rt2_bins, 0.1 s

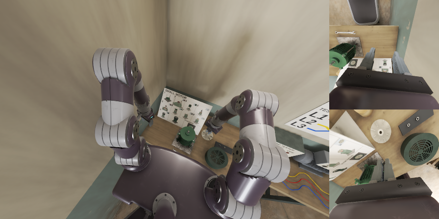R 428 -149 189, 1 -1 -100, -50 -87 0, 9. L 284 263 298, 0 0 -100, 28 96 0, 50. Base. Camera 9 28 946, 52 22 -83, 38 -92 0

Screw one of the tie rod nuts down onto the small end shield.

0 127 146 138 127 129 153 255 128 128 128 128 128 128 118 128 128 128
